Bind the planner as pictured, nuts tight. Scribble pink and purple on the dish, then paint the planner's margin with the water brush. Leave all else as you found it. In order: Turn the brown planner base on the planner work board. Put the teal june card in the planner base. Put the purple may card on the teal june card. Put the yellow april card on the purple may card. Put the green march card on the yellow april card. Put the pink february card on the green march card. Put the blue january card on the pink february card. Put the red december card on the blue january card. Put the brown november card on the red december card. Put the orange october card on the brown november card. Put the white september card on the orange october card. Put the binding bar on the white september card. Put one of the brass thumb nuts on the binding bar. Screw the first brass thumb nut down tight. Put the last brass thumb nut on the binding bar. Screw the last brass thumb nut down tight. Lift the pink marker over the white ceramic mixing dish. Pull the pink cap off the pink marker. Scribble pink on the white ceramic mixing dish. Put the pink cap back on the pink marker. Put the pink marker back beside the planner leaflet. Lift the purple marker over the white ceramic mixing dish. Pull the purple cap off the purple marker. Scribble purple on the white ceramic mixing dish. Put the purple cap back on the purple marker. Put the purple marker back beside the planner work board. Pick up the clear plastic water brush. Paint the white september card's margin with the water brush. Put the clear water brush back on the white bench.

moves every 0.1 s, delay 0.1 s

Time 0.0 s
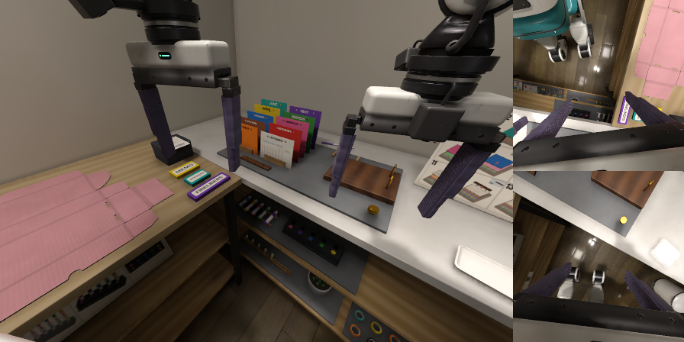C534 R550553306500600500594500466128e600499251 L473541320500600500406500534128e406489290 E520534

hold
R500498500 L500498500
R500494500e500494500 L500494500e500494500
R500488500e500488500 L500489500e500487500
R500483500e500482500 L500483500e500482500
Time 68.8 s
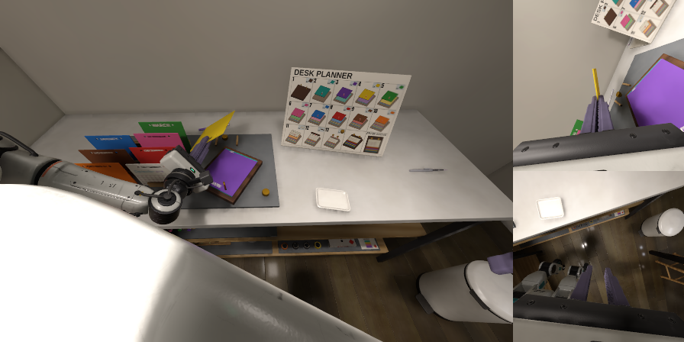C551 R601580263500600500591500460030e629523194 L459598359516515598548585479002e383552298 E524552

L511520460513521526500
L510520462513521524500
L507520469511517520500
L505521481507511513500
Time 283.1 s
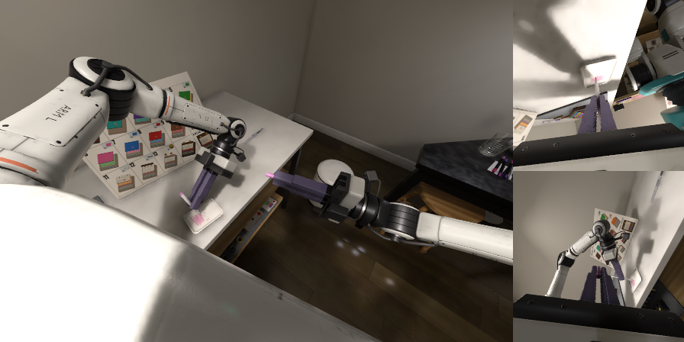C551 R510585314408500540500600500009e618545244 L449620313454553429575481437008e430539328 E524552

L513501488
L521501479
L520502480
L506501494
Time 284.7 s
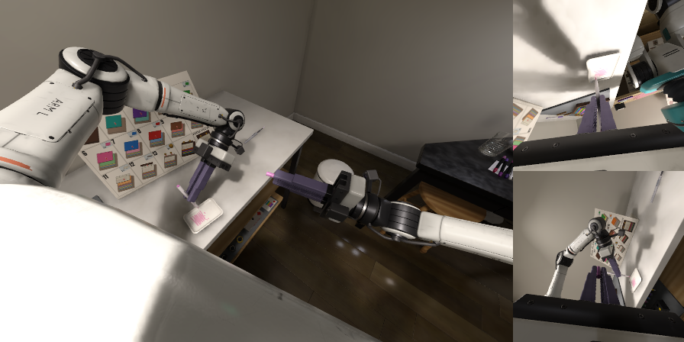C551 R510585314408500540500600500009e618544243 L449615315453554430575483436008e429536328 E524552

L506491517506515472500
L508488519507517467500
L508488518506517468500
L508486518507517469500
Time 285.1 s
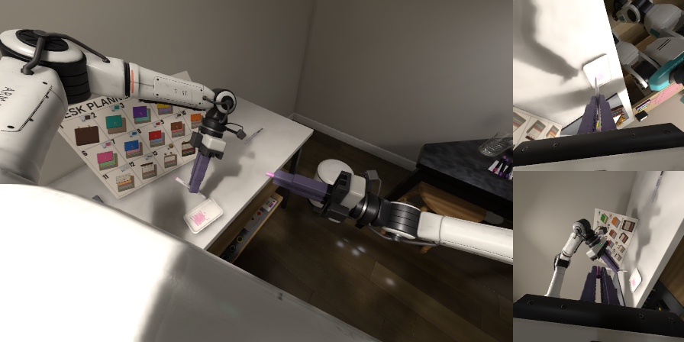C551 R510585314408500540500600500009e618544244 L452610323469579447543462418008e414528324 E524552

L509484517508517469500
L510480516509517469500
R497500501 L512477514509517469500
R482500508 L513474512510517469500e466498474
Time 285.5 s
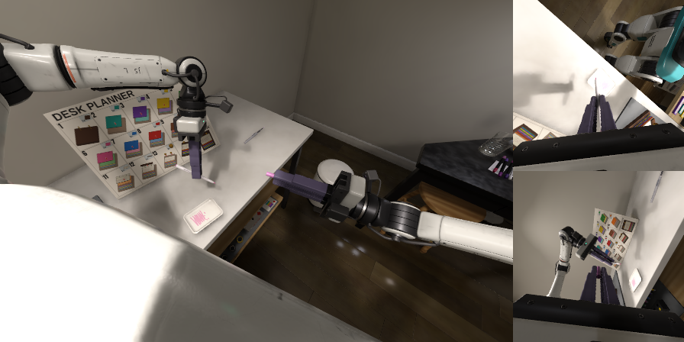C551 R509585315408500540500600500009e617545244 L457601330499593464501464407008e396526313 E524552

R467500515 L513472510510516469500e467502472
R462500517 L513473508511515470500
R465501516 L513475507512514472500
R470500513 L515481502510511478500
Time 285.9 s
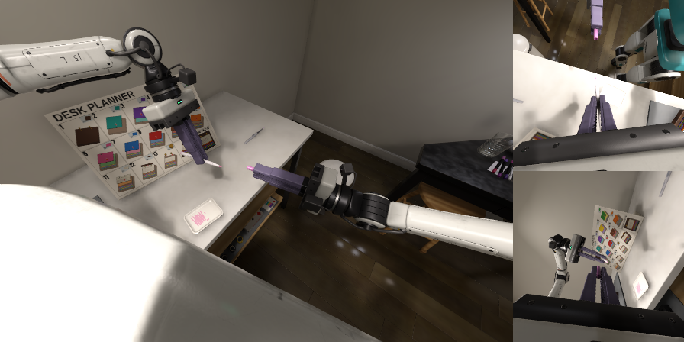C551 R496585320408500540500600500009e611549251 L462591334531592475470485406008e385528303 E524552

R477500511 L516488498506507485500
R487500507 L511495498503503492500
hold
L500500500500500500500
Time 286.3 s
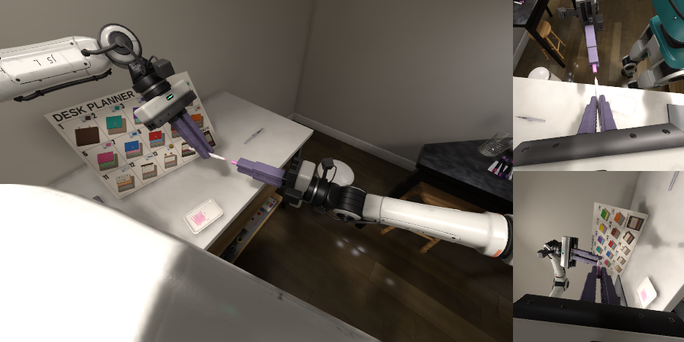C551 R487585324408500540500600500009e604554257 L467587333546586480460500408008e379530297 E524552

L500500500
hold
hold
hold
R496500502499499498500
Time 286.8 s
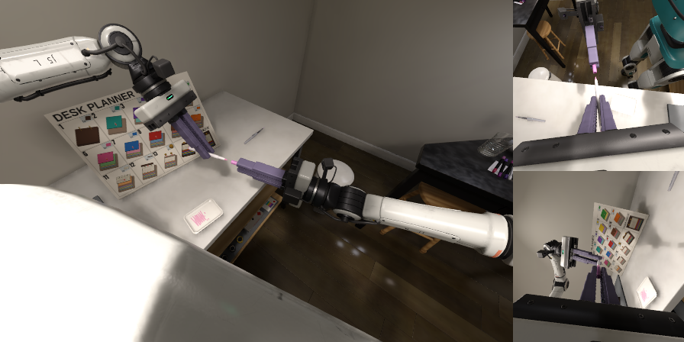C551 R488585324408500540500600500009e604554257 L467587333546586480460500408008e379530297 E524552

R490499505498498496500
R485499506
R483500506
R484501507
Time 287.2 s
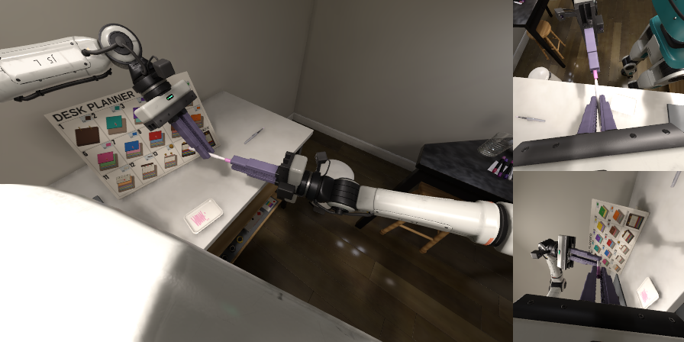C551 R482585327408504538504600498009e600552261 L467587333546586480460500408008e380530297 E524552

R485500507
R487500506
R489500504
R491499502
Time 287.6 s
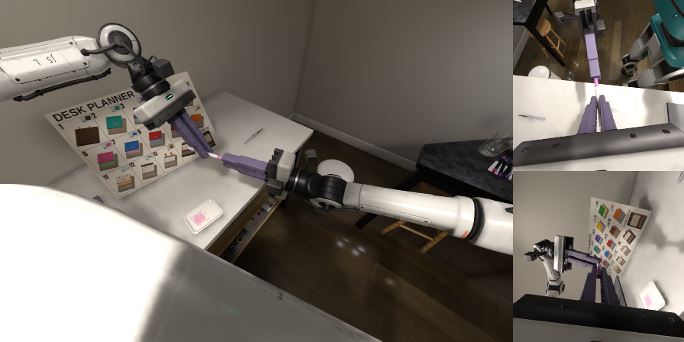C551 R477586329408504539504600498009e596553264 L466587334545587481460500408008e379530297 E524552

hold
R497498499
R501498498
R504499497
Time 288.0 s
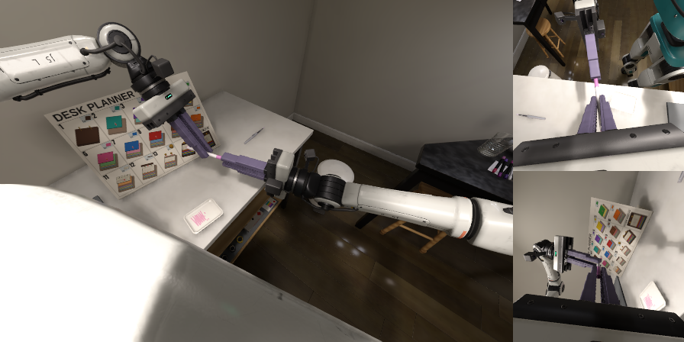C551 R478585329408504539504600498009e597553264 L466587334545587480460500408008e379530297 E524552

R505499496
R504500497
hold
hold
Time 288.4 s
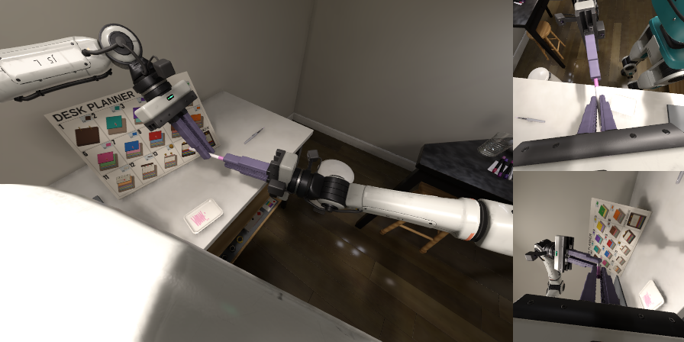C551 R479585328408504539504600498009e598553263 L467587333546586480460500408008e380530297 E524552

L499500502500500500510
hold
hold
hold
L498499500
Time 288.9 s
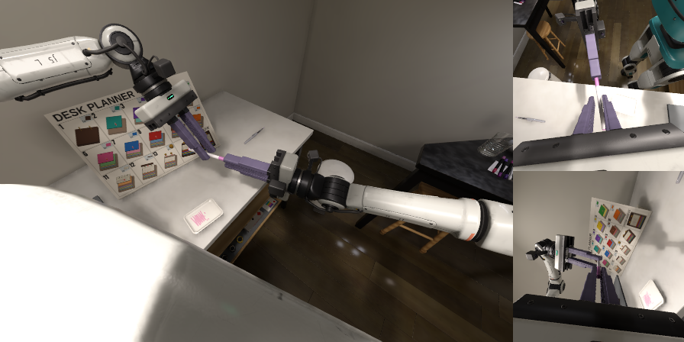C551 R479585328408504539503600498009e598553263 L467587334546586479460500408018e380530298 E524552

L493498502499500497500
L487497505497500494500
L484497506497499492500
L486497506497499492500
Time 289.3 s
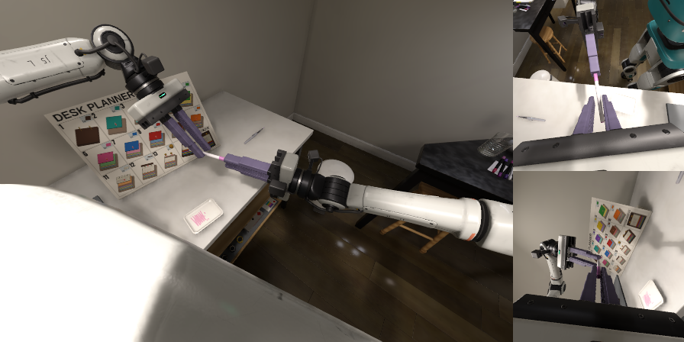C551 R479585328408504539503600498009e598553262 L462585335553582477460500408018e377532294 E524552

L492498504
hold
hold
L500500499500500500482
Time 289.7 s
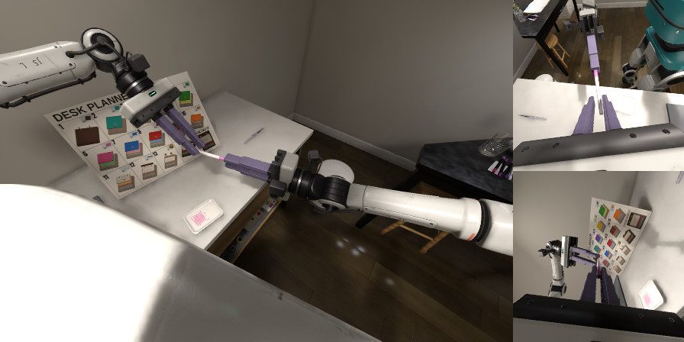C551 R479585328408504539503600498009e598553262 L460585336556579476461500408018e376532293 E524552

hold
hold
hold
hold
